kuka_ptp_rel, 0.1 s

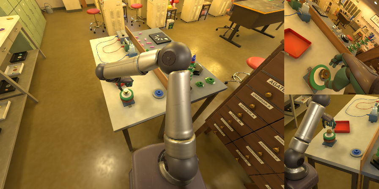R joints -1 44 49 90 -70 82 125, 542 187 157, 0 -1 -100, 57 -82 1, 48, tips 15 15 124, 24 78 125, 6 78 125, -10 40 66, -21 39 60. Torso joints 614. Camera 17 145 733, 61 -8 -79, -13 -99 0

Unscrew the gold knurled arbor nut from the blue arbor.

GRIP(48.5)
